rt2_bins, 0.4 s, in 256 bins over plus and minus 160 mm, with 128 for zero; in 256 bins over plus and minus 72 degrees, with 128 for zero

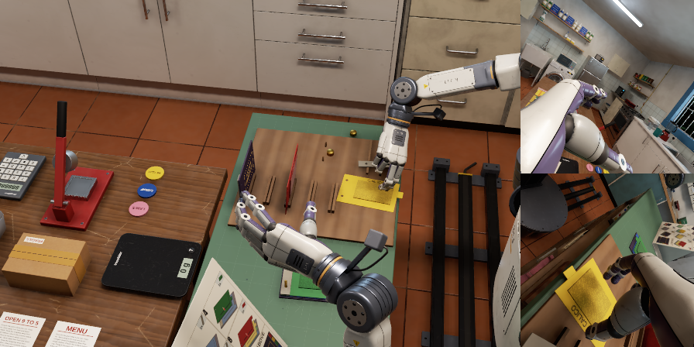R 360 -496 66, 34 3 -94, -18 98 -3, 72, tips 15 1 126, 23 88 126, 6 90 125, -10 40 65, -21 39 59. L 531 30 488, 38 -92 -10, -88 -33 -34, 96, tips 15 12 123, 21 -106 124, 4 -106 125, -13 -107 122, -28 -104 102. Base. Camera 378 761 1304, 17 -69 -71, -98 -20 -4

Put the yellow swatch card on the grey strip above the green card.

0 134 146 128 129 150 101 55 128 132 128 128 128 128 128 128 128 128 128 129 128 128 128 128 128 128 128 128 128 0 128 128 128 128 128 128 128 128 128 128 128 128 128 128 128 128 128 128
